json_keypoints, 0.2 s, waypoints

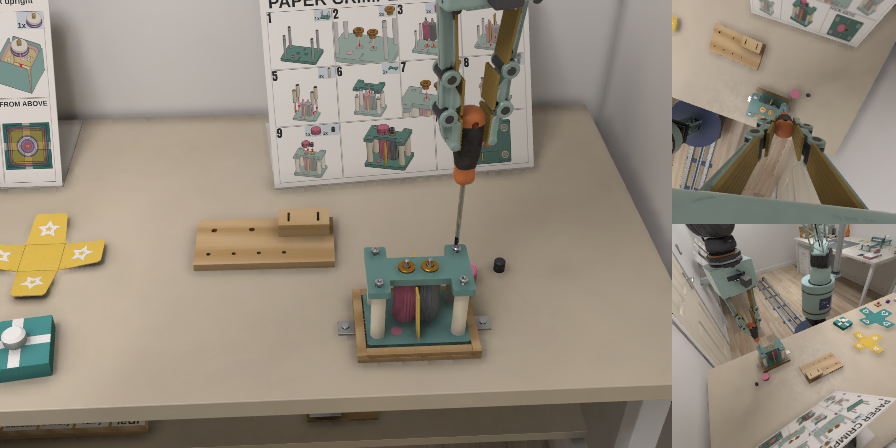R 552 -702 297, 0 0 -100, 23 -97 0, 31. Base. Camera -322 -510 869, 77 -3 -63, -5 -100 0
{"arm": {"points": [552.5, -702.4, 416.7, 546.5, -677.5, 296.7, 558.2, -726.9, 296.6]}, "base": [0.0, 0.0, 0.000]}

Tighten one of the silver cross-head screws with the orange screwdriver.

{"arm": {"points": [552.5, -704.3, 412.7, 537.1, -689.5, 292.7, 567.4, -718.9, 292.6]}, "base": [-0.5, 0.0, 0.000]}
